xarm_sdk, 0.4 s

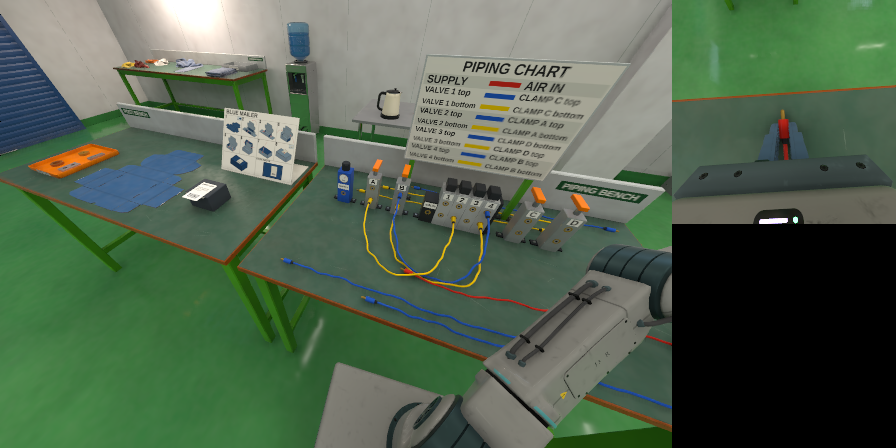R 421 -645 15, -3 -42 -90, -100 7 0, 13. Base. Camera 3 173 607, 70 20 -68, 27 -96 0
arm.set_servo_cartesian([421.0, -644.5, 15.1, -180.0, -25.2, -94.3])
arm.set_gripper_position(103)
base.move(0.0, 0.0, 0.0)

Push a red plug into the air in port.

arm.set_servo_cartesian([427.7, -623.7, 65.2, -180.2, -24.8, -90.6])
arm.set_gripper_position(0)
base.move(0.1, 0.0, 0.0)
